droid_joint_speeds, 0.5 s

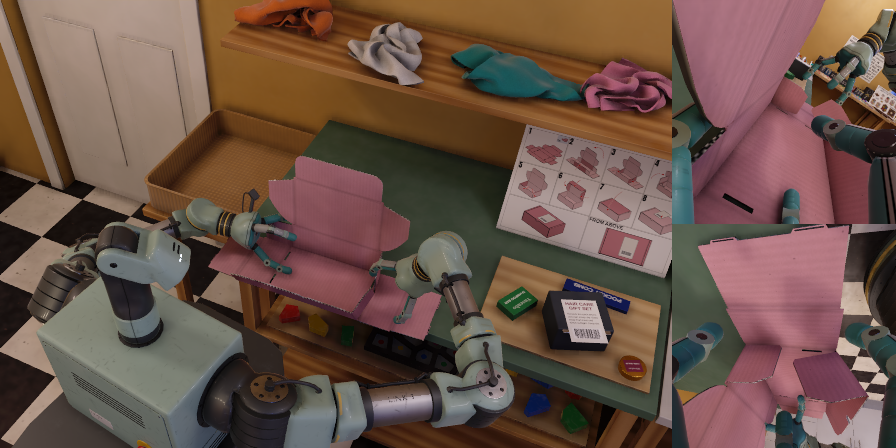R joints 73 49 -66 99 117 -91 -79, 548 -198 87, 19 42 -89, -89 45 3, 117, tips 0 -67 147, 57 34 147, -57 33 146. L joints 38 41 -44 88 -60 50 -123, 561 96 70, 30 -95 -8, -45 -21 87, 93, tips 0 36 147, 53 -16 146, -67 -29 148. Torso joints 241. Base. Camera -377 -585 1237, 62 37 -69, 52 -85 2

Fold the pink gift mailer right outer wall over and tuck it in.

[0.04, 0.20, -0.19, 0.24, -0.41, 0.11, 1.25, 0.17, 0.000, 0.000, 0.000, 0.000, 0.000, 0.000, 0.000, 0.000, 0.000, 0.00, 0.00, 0.00, 0.00, 0.00, 0.00, 0.00, 0.28, 0.000, 0.000, 0.000, 0.000, 0.000, 0.000, 0.000, 0.000, 0.000, 0.000, 0.000, 0.000, 0.000]
